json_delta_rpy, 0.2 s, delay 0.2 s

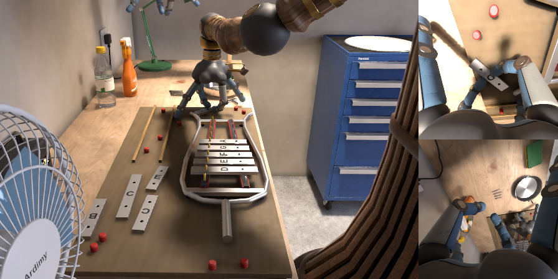R 728 -570 310, 0 0 -100, -54 84 0, 23, tips 0 -21 179, 146 0 158, 0 21 179, -141 0 162. L 542 -283 17, 0 0 -100, -58 81 0, 18, tips 0 18 162, 138 0 164, -1 -20 162, -137 0 164. Base. Camera 534 932 499, 1 -90 -44, -100 -1 0

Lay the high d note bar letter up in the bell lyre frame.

{"right": {"ring": {"ring_x": 1.4, "ring_y": 0.0, "ring_z": 1.1}}, "left": {"position": {"x": -1.1, "y": 1.9, "z": 12.4}, "grip": 0.02, "index": {"index_x": -5.0, "index_y": 0.0, "index_z": 2.7}, "middle": {"middle_x": 1.0, "middle_y": 0.2, "middle_z": 0.1}, "ring": {"ring_x": 4.9, "ring_y": 0.0, "ring_z": 3.6}}}
